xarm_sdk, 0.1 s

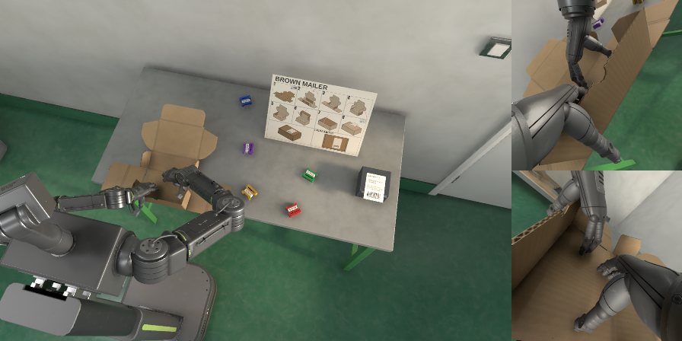R 447 -34 793, 1 3 -100, 23 97 3, 81, tips 13 -9 102, 18 89 104, 3 90 105, -10 90 102, -24 88 86. L 360 51 796, -3 1 -100, -93 37 4, 81, tips 13 11 103, 18 -89 104, 3 -90 105, -11 -90 102, -24 -88 86. Base. Camera -38 -548 2237, 39 12 -91, 24 -97 -3
right.set_servo_cartesian([447.3, -34.3, 792.9, 178.2, 0.3, 166.7])
right.set_gripper_position(850)
right.move_thumb(13.0, -9.5, 102.3)
right.move_index(18.0, 89.0, 104.1)
right.move_middle(3.3, 90.4, 105.3)
right.move_ring(-10.5, 90.4, 102.3)
right.move_little(-24.0, 87.7, 85.9)
left.set_servo_cartesian([360.4, 51.2, 796.4, 177.9, 0.1, -111.4])
left.set_gripper_position(850)
left.move_thumb(12.6, 11.5, 102.9)
left.move_index(18.0, -88.8, 104.1)
left.move_middle(3.2, -89.9, 105.1)
left.move_ring(-10.5, -90.1, 102.1)
left.move_little(-23.7, -87.9, 85.7)
base.move(0.0, 0.0, 0.0)

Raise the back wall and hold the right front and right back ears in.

right.set_servo_cartesian([449.0, -35.0, 812.3, 178.6, -0.1, 166.7])
right.set_gripper_position(650)
right.move_thumb(13.0, 7.5, 105.3)
right.move_index(18.0, 75.0, 105.0)
right.move_middle(3.3, 79.4, 105.3)
right.move_ring(-10.5, 80.4, 102.3)
right.move_little(-23.0, 80.7, 89.9)
left.set_servo_cartesian([361.0, 52.0, 792.7, 177.0, 0.0, -111.5])
left.move_thumb(12.6, 10.9, 103.2)
left.move_index(18.0, -88.9, 104.0)
left.move_middle(4.0, -89.0, 106.0)
base.move(0.1, 0.0, 0.0)
